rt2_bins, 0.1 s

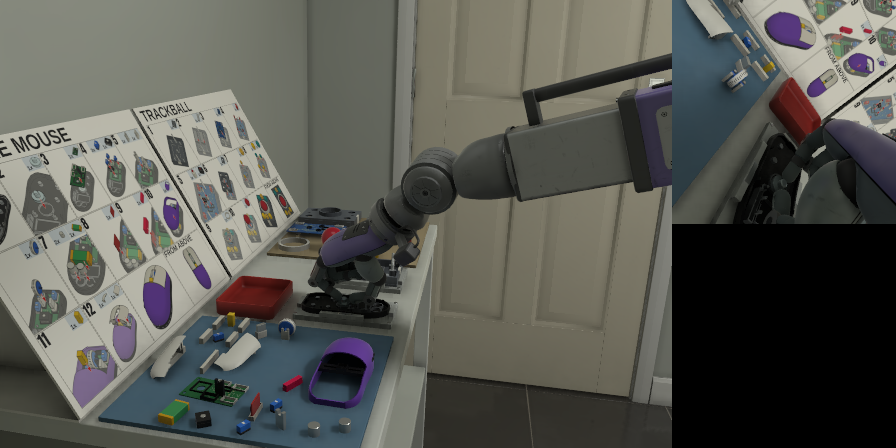R 724 21 14, 10 -26 -96, 97 24 4, 0, tips 18 35 104, 19 60 104, 7 33 70, -8 29 64, -17 31 57. Base. Camera 338 726 371, 48 -83 -29, -87 -50 1

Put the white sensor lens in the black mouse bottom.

0 128 128 128 128 128 128 255 128 128 128 128 128 128 128 128 128 128 128 128 128 128 128 128 128 128
